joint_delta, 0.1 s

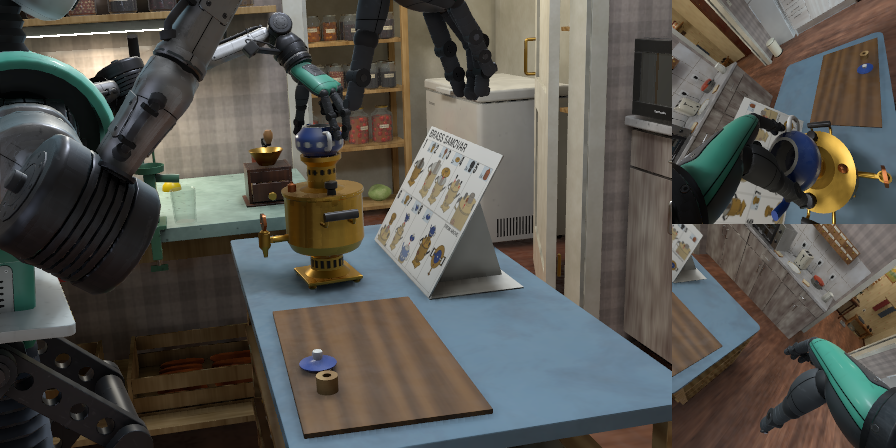R joints 0 82 57 106 89 -104 10, 366 -470 467, 1 0 -100, 100 1 1, 96, tips 15 -12 123, 21 106 124, 4 106 125, -13 107 122, -28 104 102. L joints 92 46 -62 49 103 -88 -61, 614 346 309, 1 1 -100, -43 90 1, 96, tips 15 11 123, 24 -103 125, 6 -105 125, -10 -40 66, -21 -39 60. Torso joints 264. Base. Camera -4 -1128 546, 39 88 -26, 91 -41 -5

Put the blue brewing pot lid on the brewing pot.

L532493508503490474531485t500487501i500509500m500510500r500500499l501500499 B500500500
